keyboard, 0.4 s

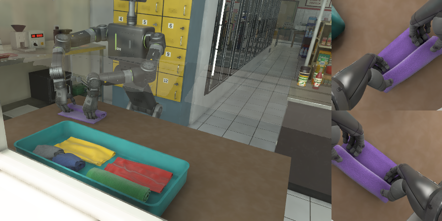R -501 626 1475, 34 73 59, -16 66 -73, 31, tips 15 24 124, 21 70 125, 4 70 125, -13 66 122, -29 70 109. L -363 625 1416, 18 73 66, 41 -67 62, 32, tips 15 -24 124, 21 -71 125, 4 -70 125, -13 -69 122, -28 -71 110. Base. Camera 1463, 3 38 92, 100 -9 0

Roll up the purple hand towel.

R> a3 r10 s6 k5 j2 z2 thumb 0 1 0 index 0 -1 0 middle 0 -1 1 ring 0 2 0 little 0 1 0 L> a2 r10 s6 k5 j2 thumb 0 -1 0 index 0 1 0 middle 0 1 0 little 1 -1 0
